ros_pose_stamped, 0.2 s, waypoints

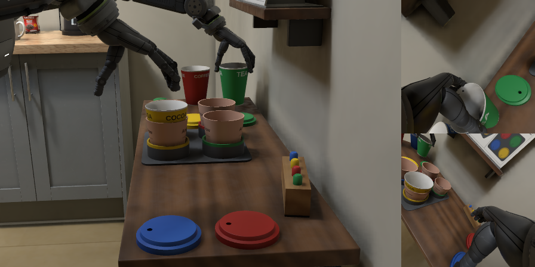R 429 -299 202, 0 0 -100, 97 26 0, 81, tips 13 -21 98, 18 99 98, 3 99 100, -10 99 97, -24 97 79. L 672 277 129, 0 0 -100, -97 26 -1, 81, tips 12 8 104, 18 -88 105, 3 -84 105, -11 -82 102, -24 -83 88. Base. Camera 472 -1075 370, 7 95 -30, 100 -8 -1
right_pose: {position: {x: 0.4293, y: -0.2993, z: 0.2018}, orientation: {x: -0.609, y: -0.793, z: -0.001, w: 0.000}}
right_gripper: {position: 0.0806}
right_thumb: {thumb_x: 0.0129, thumb_y: -0.0205, thumb_z: 0.0981}
right_index: {index_x: 0.0178, index_y: 0.0991, index_z: 0.0984}
right_middle: {middle_x: 0.0029, middle_y: 0.0989, middle_z: 0.0998}
right_ring: {ring_x: -0.0104, ring_y: 0.0994, ring_z: 0.0965}
right_little: {little_x: -0.0237, little_y: 0.0968, little_z: 0.0790}
left_pose: {position: {x: 0.6718, y: 0.2768, z: 0.1287}, orientation: {x: -0.608, y: 0.794, z: -0.003, w: 0.001}}
left_gripper: {position: 0.0806}
left_thumb: {thumb_x: 0.0124, thumb_y: 0.0082, thumb_z: 0.1037}
left_index: {index_x: 0.0177, index_y: -0.0879, index_z: 0.1046}
left_middle: {middle_x: 0.0029, middle_y: -0.0837, middle_z: 0.1052}
left_ring: {ring_x: -0.0108, ring_y: -0.0821, ring_z: 0.1024}
left_little: {little_x: -0.0236, little_y: -0.0833, little_z: 0.0882}
base: {forward: 0.0000, left: 0.0000, turn_left: 0.000}

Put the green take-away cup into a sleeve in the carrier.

right_pose: {position: {x: 0.4291, y: -0.2995, z: 0.2018}, orientation: {x: -0.609, y: -0.793, z: -0.001, w: 0.000}}
right_thumb: {thumb_x: 0.0129, thumb_y: -0.0207, thumb_z: 0.0980}
right_index: {index_x: 0.0179, index_y: 0.0994, index_z: 0.0980}
right_middle: {middle_x: 0.0030, middle_y: 0.0987, middle_z: 0.1003}
right_ring: {ring_x: -0.0108, ring_y: 0.0985, ring_z: 0.0972}
right_little: {little_x: -0.0237, little_y: 0.0971, little_z: 0.0791}
left_pose: {position: {x: 0.6474, y: 0.2324, z: 0.1607}, orientation: {x: -0.607, y: 0.794, z: -0.002, w: 0.000}}
left_gripper: {position: 0.0668}
left_thumb: {thumb_x: 0.0111, thumb_y: 0.0006, thumb_z: 0.1056}
left_index: {index_x: 0.0177, index_y: -0.0846, index_z: 0.1056}
left_middle: {middle_x: 0.0030, middle_y: -0.0800, middle_z: 0.1053}
left_ring: {ring_x: -0.0107, ring_y: -0.0797, ring_z: 0.1028}
left_little: {little_x: -0.0235, little_y: -0.0833, little_z: 0.0882}
base: {forward: 0.0000, left: 0.0001, turn_left: 0.000}
